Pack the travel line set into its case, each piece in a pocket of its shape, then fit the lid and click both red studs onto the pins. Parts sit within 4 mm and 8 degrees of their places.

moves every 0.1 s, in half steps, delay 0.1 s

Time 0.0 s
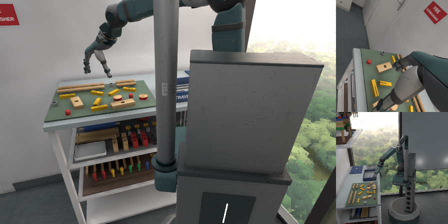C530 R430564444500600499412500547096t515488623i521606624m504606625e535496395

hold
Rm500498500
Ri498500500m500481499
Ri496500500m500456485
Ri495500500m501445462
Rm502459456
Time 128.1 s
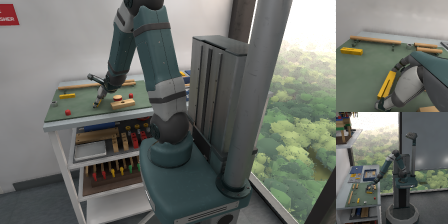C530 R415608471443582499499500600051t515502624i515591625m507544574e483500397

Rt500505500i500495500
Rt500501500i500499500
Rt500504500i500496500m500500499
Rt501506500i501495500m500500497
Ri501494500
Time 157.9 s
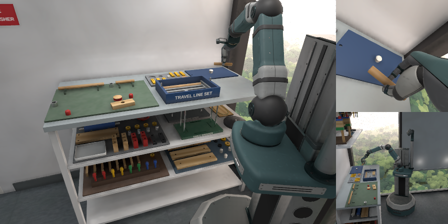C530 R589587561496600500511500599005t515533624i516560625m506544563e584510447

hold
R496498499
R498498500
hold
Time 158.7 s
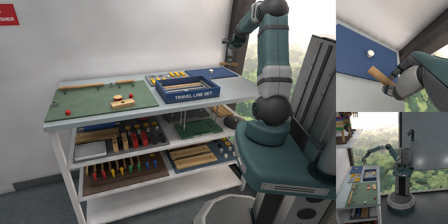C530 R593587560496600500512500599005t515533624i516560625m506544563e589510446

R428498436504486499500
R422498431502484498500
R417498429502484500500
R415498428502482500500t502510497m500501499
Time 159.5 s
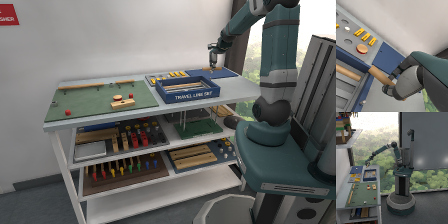C530 R560586530497600505487495599005t516533624i516560625m506545562e583499422

R413506428502478500500
R418518433502478500500
R440548452500484500500
R465576473500492500500
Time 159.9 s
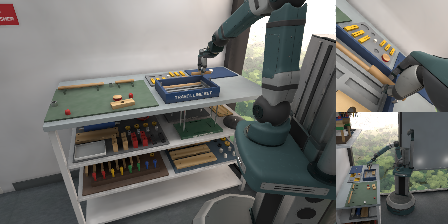C530 R544589516496600507471493595005t516533624i516560625m506545562e582497412

R481576489
R490558497
R496540499500500500500
R498528500
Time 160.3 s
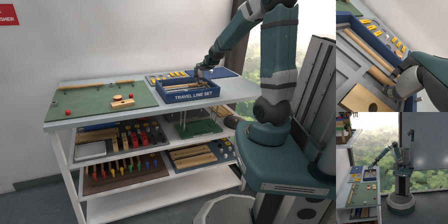C530 R541603514496600506469493595005t516533624i516560625m506545562e579498418

R500514500
hold
hold
hold
R500500500500496498500
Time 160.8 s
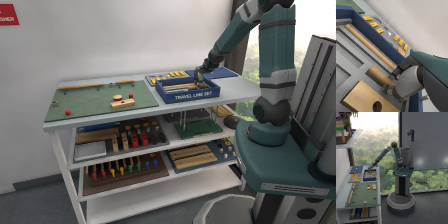C530 R541606514496600506469493595005t516533624i516560625m506545562e578499421

R500500500501494494500
R500502500
R500504500500498498500
hold
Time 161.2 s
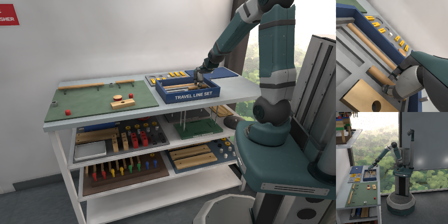C530 R541606514498600506466493594005t516533624i516560625m506545562e578499421

hold
hold
Rt500505499i501495499
Rt500501500i500499500
Rt500498500i500502500
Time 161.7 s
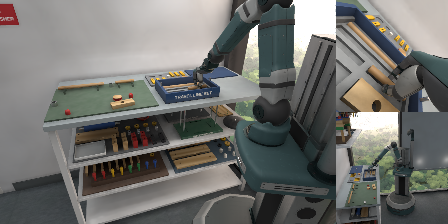C530 R541607514498600506465493594006t516532624i516561625m506545562e578499421

hold
hold
hold
R500490500t500499500i500501500m500499503
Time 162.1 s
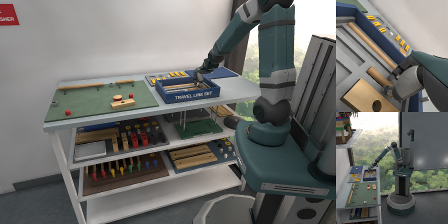C530 R541607514498600506465493594008t516531624i516563625m506545562e578499421

R500470500t500498500i500502500m500499504
R508448499500502500500t499498501m500499508
R526436499500506500500i499502501m500500504
R552446501498512500500t499499500m500500502
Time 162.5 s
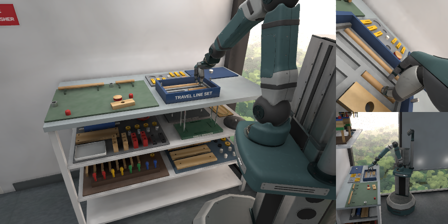C530 R542598514498600507467493594010t516529624i516565625m506544568e580498417

R582470505498520500500m500500502
R600488505498524500500m500501503
R606494504498524498500m500501503
R608494504496524497500m500500502
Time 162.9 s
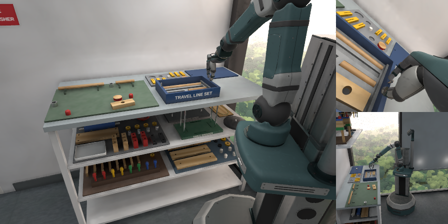C530 R560592514499600505481494598012t515528624i515566626m506544571e584496410

R610494506496526499500m500500502
R612494507498526500500
R612494505498526498500m500500502
R612494505496526499500
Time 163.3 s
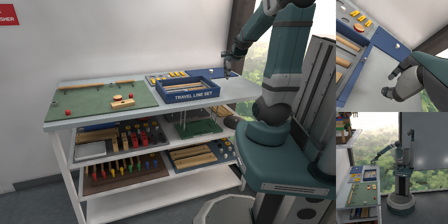C530 R582591515500600504500496600012t515528624i515566626m506544573e586496408

R612494505496526499500m500499501
R615494503498526498500
R615494503498524498500
R607494502498522500500
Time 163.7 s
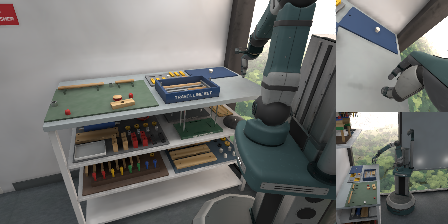C530 R605589516500600501520499598011t515528624i515566626m506543574e587496409

R596496502498520500500
R572496501498514500500
R536498499
R512500498
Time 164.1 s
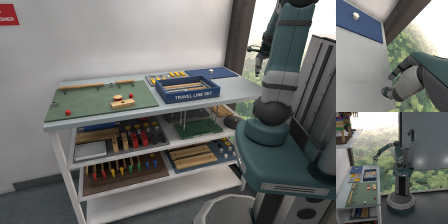C530 R621588517500600500532500595011t515528624i515566626m506543574e590497413

hold
R502500500500500500500
R502500500 B502500504
B509500515
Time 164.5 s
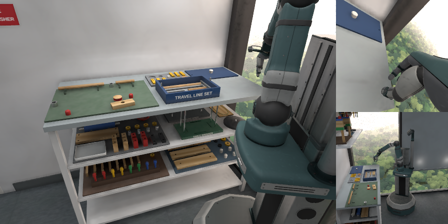C530 R622588517500600500532500595011t515528624i515566626m506543574e590497413

B519500529
R496500499 B529501539
R496500499 B536501547
B541501556
